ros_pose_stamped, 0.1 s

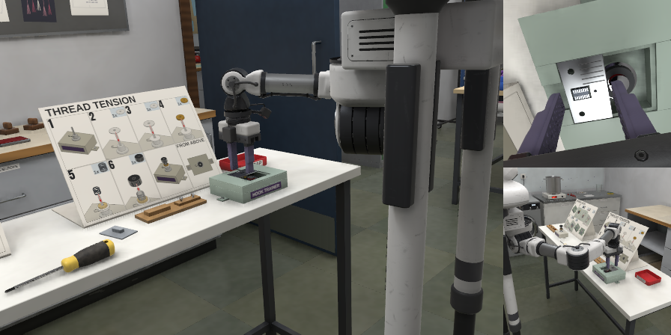R 704 -190 912, 0 0 -100, -100 10 0, 49. Camera -114 725 1259, 63 -73 -28, -77 -63 -7
pose: {position: {x: 0.7035, y: -0.1900, z: 0.9120}, orientation: {x: 0.671, y: -0.741, z: 0.003, w: 0.000}}
gripper: {position: 0.0490}

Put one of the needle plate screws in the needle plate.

pose: {position: {x: 0.7088, y: -0.1715, z: 0.9258}, orientation: {x: 0.776, y: -0.630, z: 0.003, w: 0.000}}
gripper: {position: 0.0460}
